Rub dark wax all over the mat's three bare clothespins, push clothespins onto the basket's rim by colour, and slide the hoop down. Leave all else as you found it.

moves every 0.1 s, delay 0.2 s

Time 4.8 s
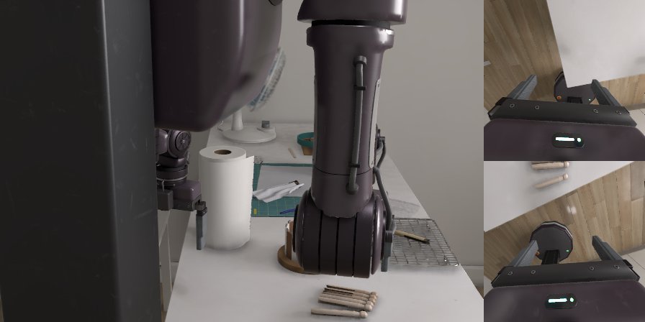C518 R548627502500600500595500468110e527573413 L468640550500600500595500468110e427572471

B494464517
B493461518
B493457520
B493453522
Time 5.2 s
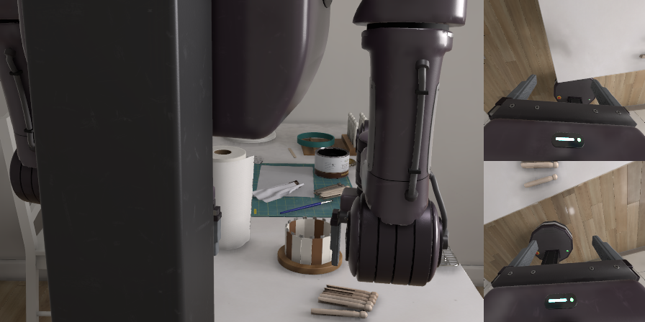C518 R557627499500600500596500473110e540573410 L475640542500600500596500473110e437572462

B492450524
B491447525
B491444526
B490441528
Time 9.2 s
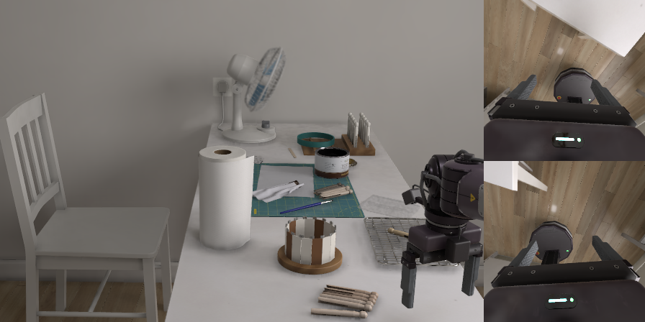C518 R676628510500600500594500535110e716574427 L584640497500600500594500535110e602572408

B534459525
B537456526
B539454527
B541452529
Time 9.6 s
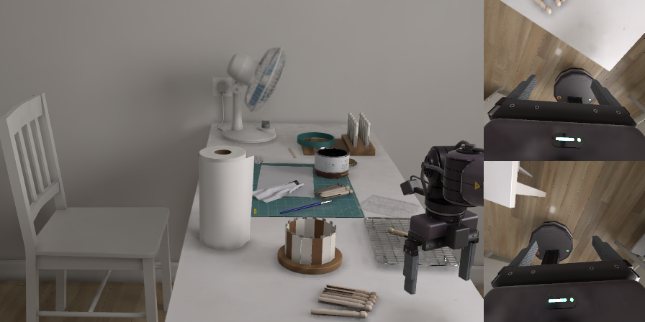C518 R679627530500600500591500542110e724573449 L588640510500600500591500542110e611572423

B543449530
B544448531
B545447532
B546446533
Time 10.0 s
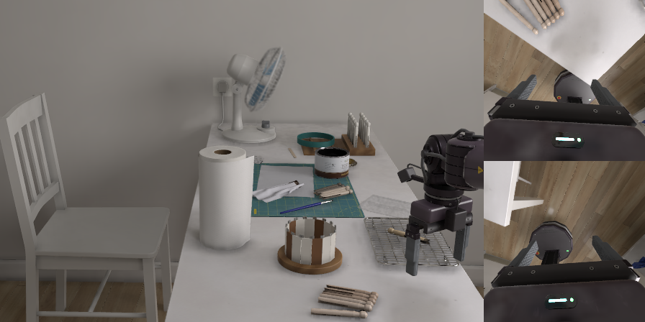C518 R681627556500600500587500550110e733573479 L592640528500600500587500550110e623572443

B547446533
B546446532
B546446532
B545447532
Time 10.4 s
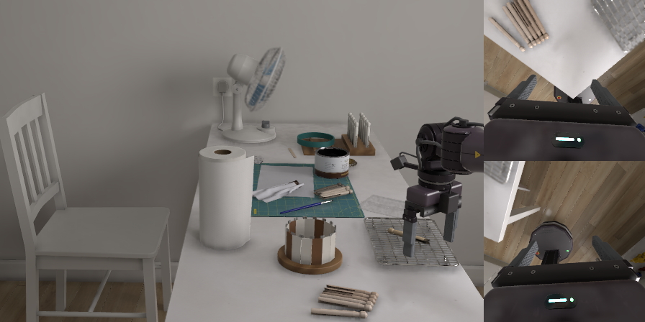C518 R679627585500600500581500558110e739573513 L594640548500600500581500559110e634572466

B544448531
B542450529
B540452528
B538455527
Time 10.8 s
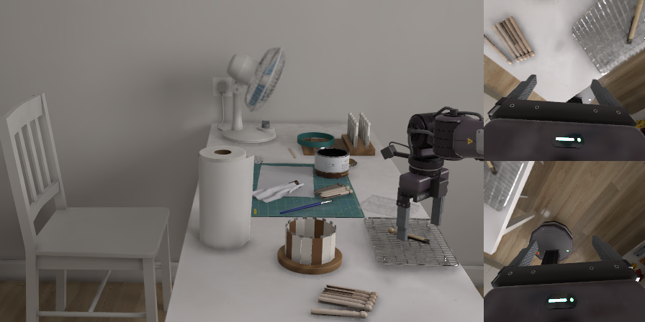C518 R676628609500600500576500565110e742573547 L595640566500600500576500565110e642572490

B536458526
B534460524
B530463522
B527468519
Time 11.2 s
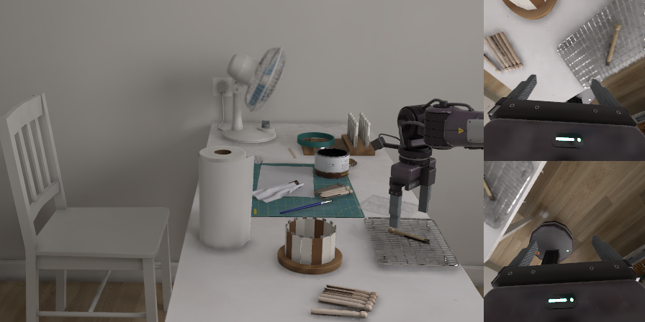C518 R670628636500600500569500572110e742573577 L593640584500600500569500572110e647572511

B524472517
B520476514
B516480512
B513484509
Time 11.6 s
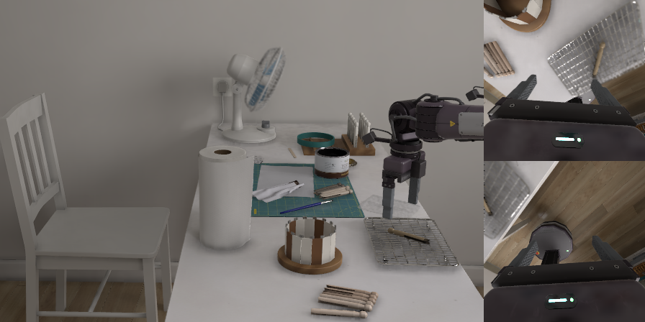C518 R666628650500600500565500576110e741573598 L592640595500600500565500576110e650572526

B509489507
B505494504
B502497501
B503496502
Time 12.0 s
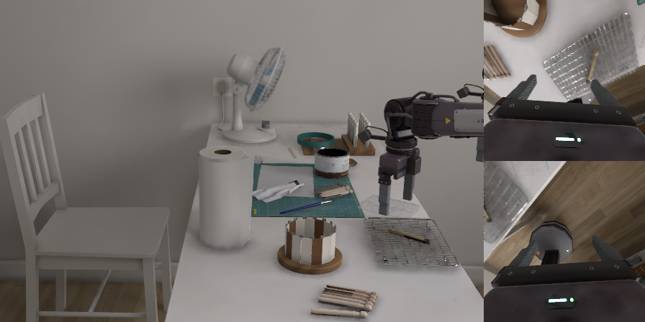C518 R663628658500600500563500578110e739573608 L590640601500600500563500578110e651572534

B506492505
B511487508
B516482511
B520477513
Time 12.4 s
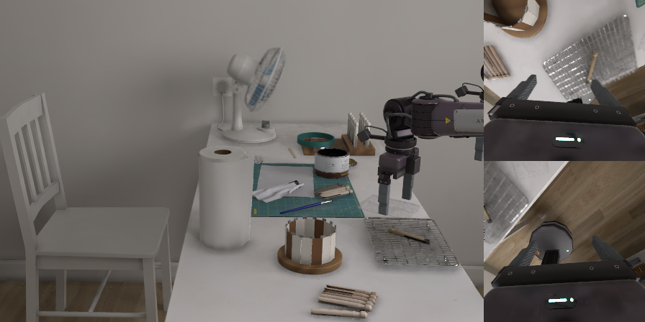C518 R662627660500600500562500578110e739573611 L590640601500600500562500578110e651572536

B523473516
B526469519
B530465521
B533462523
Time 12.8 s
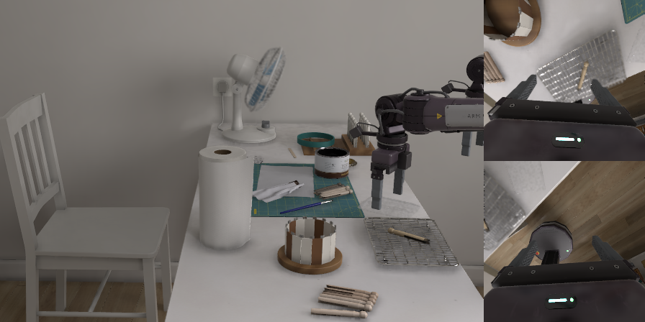C518 R656628673500600500559500581110e736574626 L587640611500600500559500581110e651572547

B536459525
B538456527
B540454528
B543452530
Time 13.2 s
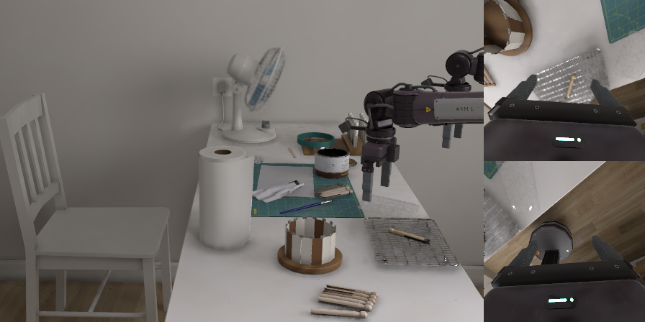C518 R647627691500600500552500585110e730573649 L583640625500600500552500585110e651572565

B544450531
B545448532
B546447532
B547447533
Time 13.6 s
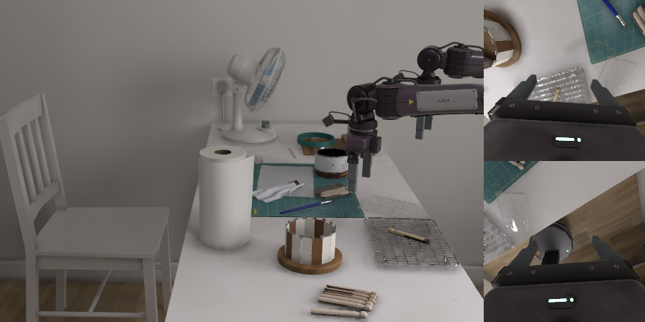C518 R635627711500600500545500589110e720573679 L576640639500600500545500589110e649572588

B548446533
B547447533
B546447532
R501499499 B545449531
